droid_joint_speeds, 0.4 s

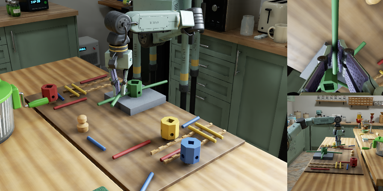R joints -55 112 86 85 68 95 -42, 765 87 123, 0 -1 -100, 17 -98 1, 11. Torso joints 603. Base. Camera 1746 595 621, -83 -35 -43, -39 92 -1

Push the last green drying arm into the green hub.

[-0.59, 0.02, -0.15, 0.39, -0.07, -0.02, -1.48, 0.94, -0.003, 0.000, 0.000, 0.000]
